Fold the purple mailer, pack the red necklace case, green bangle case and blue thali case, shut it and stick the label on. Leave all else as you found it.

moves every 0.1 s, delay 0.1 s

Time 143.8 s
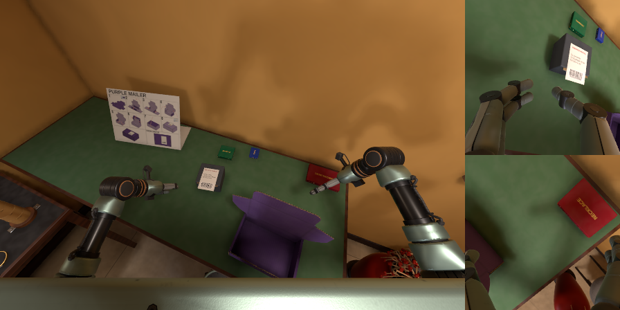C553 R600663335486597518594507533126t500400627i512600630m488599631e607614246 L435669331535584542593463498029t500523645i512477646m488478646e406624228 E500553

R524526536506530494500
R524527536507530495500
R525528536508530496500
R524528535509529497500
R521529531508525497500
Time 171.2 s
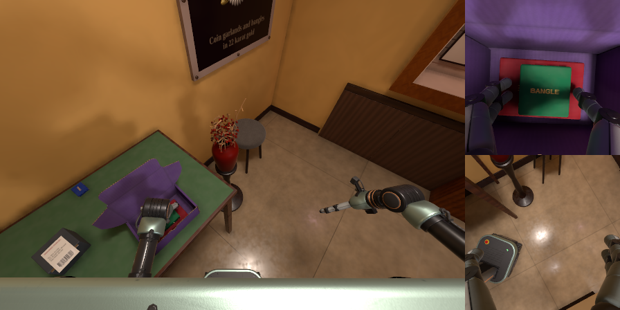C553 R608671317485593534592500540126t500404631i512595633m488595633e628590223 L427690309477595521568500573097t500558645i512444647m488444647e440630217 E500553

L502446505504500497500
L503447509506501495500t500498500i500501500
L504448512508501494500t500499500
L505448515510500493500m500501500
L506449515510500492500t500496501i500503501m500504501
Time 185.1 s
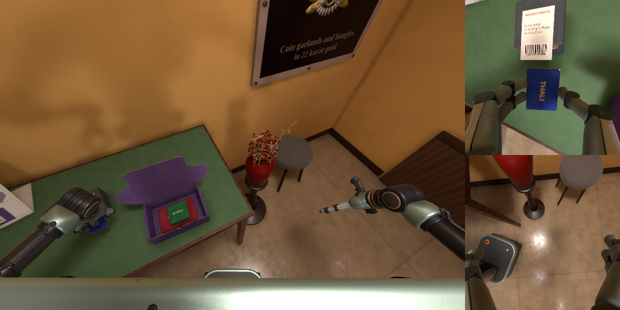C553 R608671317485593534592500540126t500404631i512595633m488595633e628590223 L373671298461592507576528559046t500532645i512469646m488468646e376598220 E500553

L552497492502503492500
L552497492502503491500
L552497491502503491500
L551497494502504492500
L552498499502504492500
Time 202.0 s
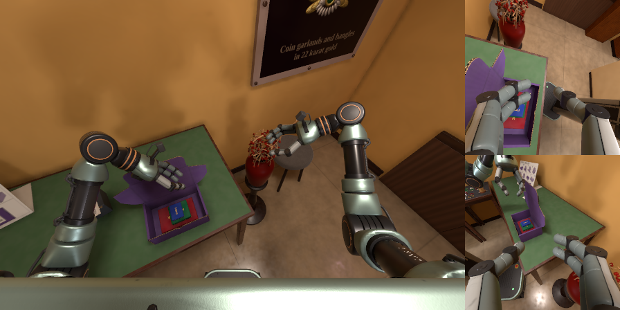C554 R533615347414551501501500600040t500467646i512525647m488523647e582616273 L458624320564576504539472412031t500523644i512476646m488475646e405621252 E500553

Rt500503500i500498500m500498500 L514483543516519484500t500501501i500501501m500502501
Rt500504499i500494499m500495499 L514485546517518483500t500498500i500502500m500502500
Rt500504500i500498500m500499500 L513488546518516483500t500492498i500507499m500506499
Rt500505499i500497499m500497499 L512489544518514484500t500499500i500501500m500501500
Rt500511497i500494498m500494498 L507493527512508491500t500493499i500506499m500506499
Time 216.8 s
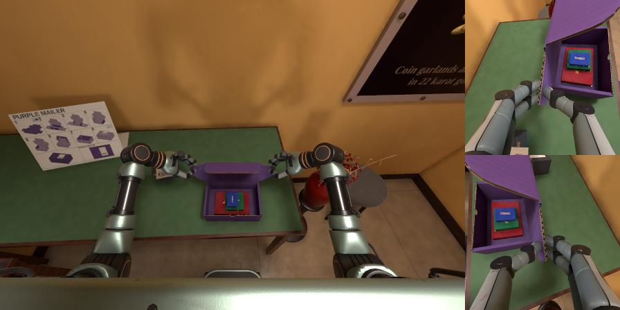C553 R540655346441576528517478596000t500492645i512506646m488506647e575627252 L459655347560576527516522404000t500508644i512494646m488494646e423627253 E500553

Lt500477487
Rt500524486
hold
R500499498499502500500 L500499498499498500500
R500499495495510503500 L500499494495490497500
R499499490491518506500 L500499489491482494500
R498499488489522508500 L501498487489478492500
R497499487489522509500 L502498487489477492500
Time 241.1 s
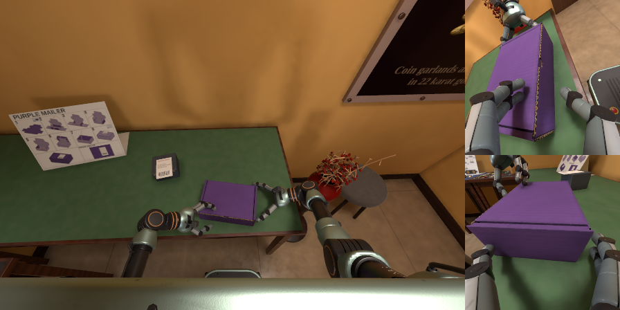C553 R527693327409542500500500600126t500417641i512582642m488582642e571625260 L477684306573563527488550415056t500537646i512465647m488462647e433628213 E500553

Lm500503500
R506496499 L500496499
R514492499 L500489499t500499500m500502500
R520490499 L496478503499498502500m500502500
R520489499 L489469507499496505500t500498500i500502500m500502500
R519483499 L478473515499492509500t500497500i500503500m500503500
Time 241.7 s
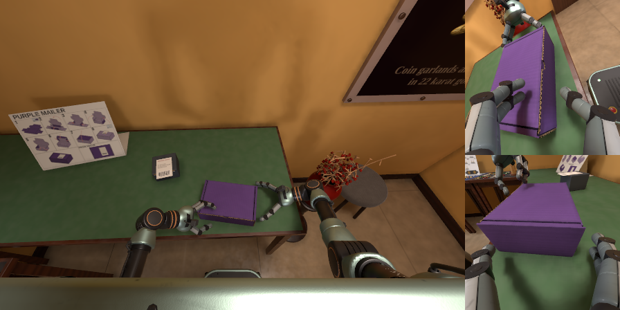C553 R533690327410543500500500600126t500417641i512582642m488582642e575625258 L476677307571565527488549414055t500536646i512465647m488464647e431628212 E500553

R518477499 L467487522499488513500t500499500i500501500m500501500
R515469499 L461495527499485515500t500496499i500503499m500503499
R512462500 L461497528500484515500t500489498i500508499m500508499
R507470499 L460498528501484515500t500495500i500505500m500505500
R503486499 L460498528503483515500t500493499i500506499m500506499
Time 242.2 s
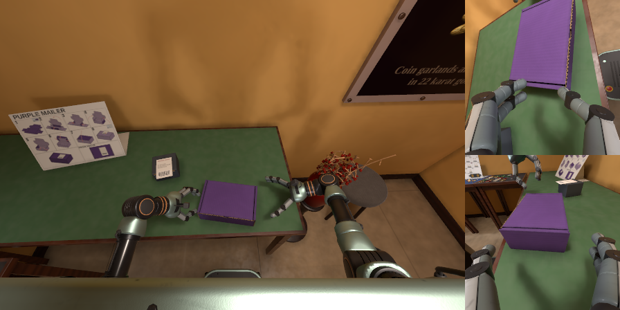C553 R541677327410543500500500600126t500417641i512582642m488582642e582625253 L459672319548579539497546411045t500531645i512469646m488468646e426628216 E500553

R500497499 L460498528504483515500t500501501i500500501m500500501
L461498528504483514500t500497500i500502500m500502500
L461498528505483514500t500501501i500500501m500500501
L461499528506483514500t500497500i500503500m500503500
L461499527508483513500t500490497i500509498m500509498
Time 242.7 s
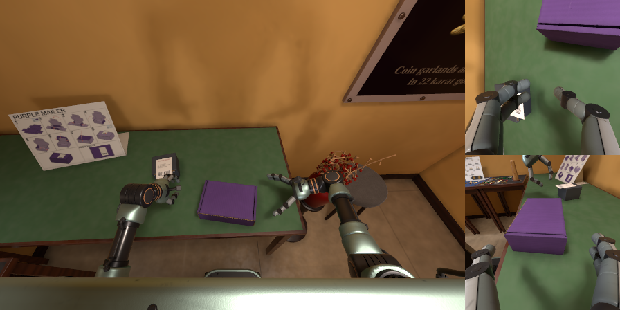C553 R542674327409542500500500600126t500417641i512582642m488582642e583625252 L434671336508583555512554417036t500526645i512473647m488473647e425630226 E500553

L462499527509484512500t500497500i500505500m500505500
L474500518506489509500t500493499i500506499m500506499
L489500507503495505500t500503502i500499501m500499501
Lm500499501
hold
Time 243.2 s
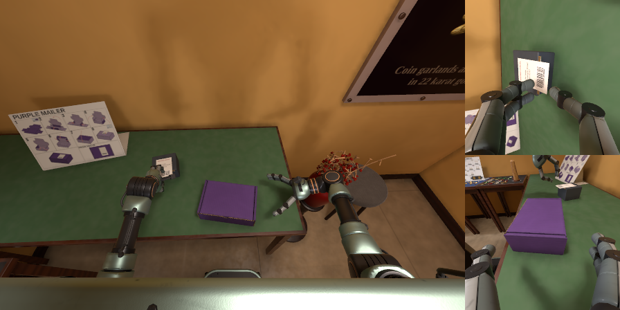C553 R542674327409542500500500600126t500417641i512582642m488582642e583625251 L420671346485577562519564426023t500519644i512480646m488479646e427630230 E500553

L501499499
hold
L499503501
L498512506
L497520511
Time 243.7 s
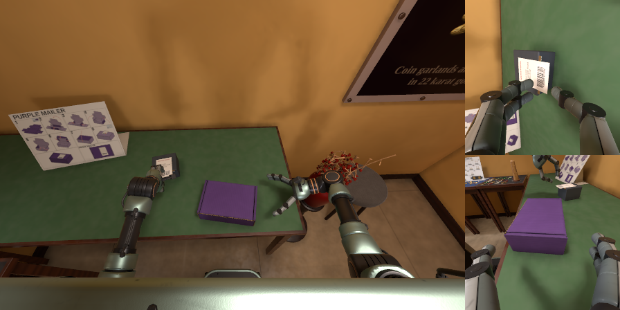C553 R542674327409542500500500600126t500417641i512582642m488582642e583625252 L420672347484577562519564426028t500523646i512478647m488478647e427630231 E500553

L496524513
L496521513
L496513513
L496506514
L496502514
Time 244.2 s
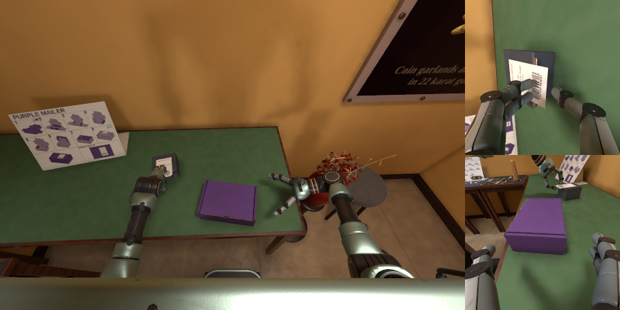C553 R542674327409542500500500600126t500417641i512582642m488582642e583625251 L419683354484577562519564426028t500523646i512478647m488478647e428630238 E500553

L496502511t500499500i500501500m500501500
L498500505t500495499i500503499m500504499
L500499499t500495500i500505500m500506500
L501498496t500495500
L501499496t500496500i500504500m500505500
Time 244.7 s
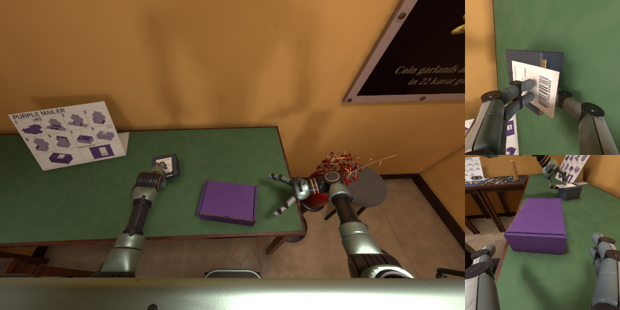C553 R542674327409542500500500600126t500417641i512582642m488582642e583625251 L417684358484577562519564426020t500519645i512481646m488482647e428630242 E500553

L501499497t500496500i500505500m500505500
L501499496t500495500i500505500m500505500
L500499495t500495500i500504500m500505500
L500499495t500495500i500505500m500505500
Lt500495500i500505500m500501500
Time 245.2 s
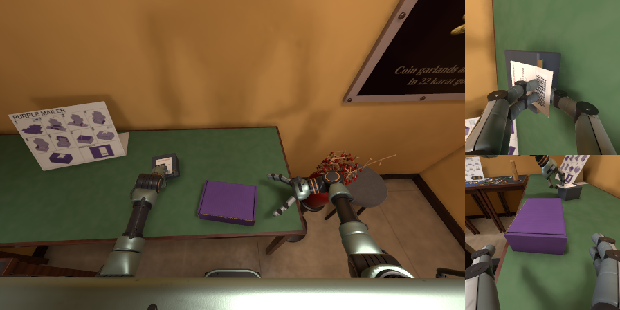C553 R542674327409542500500500600126t500417641i512582642m488582642e583625251 L418683357484576562519564426008t500512645i512487646m488487647e428630241 E500553

L500498498t500495500i500502500
Lt500494500i500500499
Lt500497498i500504498m500506498
Lt500496497i500507497m500508497
Lt500495497i500509498m500510497
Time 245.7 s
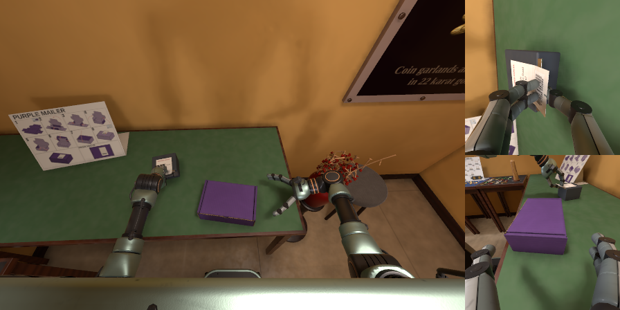C553 R542674327409542500500500600126t500417641i512582642m488582642e583625251 L418683356484576562518565426002t500507645i512488647m488488647e428630241 E500553

L500500498t500494497
Lt500493497i500508498m500509497
Li500508497m500509497
Lt500492496i500509496m500510496
L500499498t500491496i500510496
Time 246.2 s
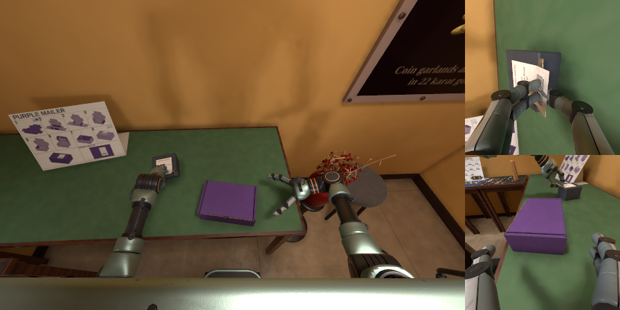C553 R542674327409542500500500600126t500417641i512582642m488582642e583625251 L418683357484576563518565426000t500506644i512490647m488490647e428630241 E500553

L500494499m500511496
L499488500t500490495i500511496m500512495
L499485501
L499482502
L499476506
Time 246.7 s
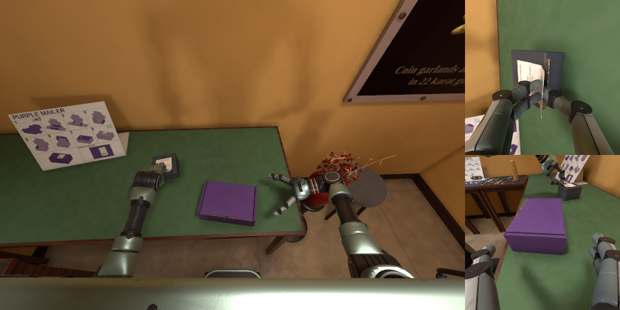C554 R542674327409542500500500600126t500417641i512582642m488582642e583625251 L417679357484577562519564426000t500504644i512492646m488492646e427630241 E500553

L497472510
L496469513
L497469512
L497466509
L498469505
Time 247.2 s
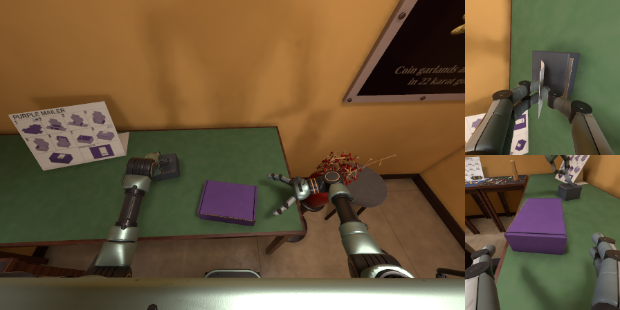C553 R542674327409542500500500600126t500417641i512582642m488582642e583625251 L416665363484577562518564426000t500504644i512492646m488492646e425629247 E500553

L499481502
hold
hold
Lt500493497i500509496
L503496494503500500500
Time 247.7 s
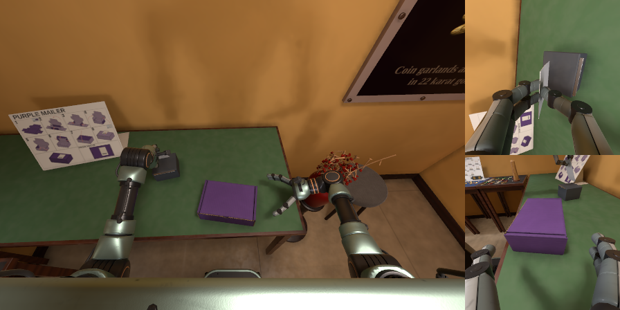C553 R542674327409542500500500600126t500417641i512582642m488582642e583625251 L416657364484577562519564426000t500504644i512492646m488492646e423628250 E500553

L514489479513501502500
L525482464521503505500
L529478456525503506500
L525479461523502505500
L514488478514501503500
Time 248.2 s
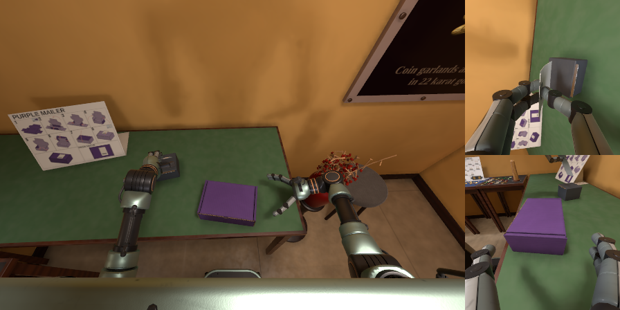C553 R542674327409542500500500600126t500417641i512582642m488582642e583625251 L426649351482554582512584447000t500505644i512492646m488492646e434630221 E500553

L504496494
hold
hold
hold
hold
